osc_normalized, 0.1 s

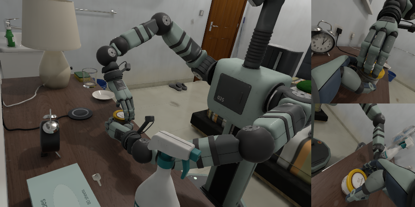R 523 -144 910, -9 -4 -100, -9 100 -3, 81, tips 13 -9 104, 17 88 105, 3 88 105, -11 90 101. L 532 -139 865, -58 -77 -27, -78 62 -8, 55, tips 12 -7 104, 19 -74 105, 4 -73 105, -11 -71 102. Camera 837 438 1281, -55 -71 -44, -82 55 14

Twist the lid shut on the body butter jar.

[0.004, -0.009, -0.018, 0.002, 0.007, 0.291, -1.00, 0.000, 0.000, 0.000, 0.000, 0.000, 0.000, 0.000, 0.000, 0.000, 0.000, 0.000, 0.000, 0.000, 0.002, 0.000, 0.000, 0.000, 0.000, 0.01, 0.000, 0.000, 0.000, 0.000, 0.000, 0.000, 0.000, 0.000, 0.000, 0.000, 0.000, 0.000]
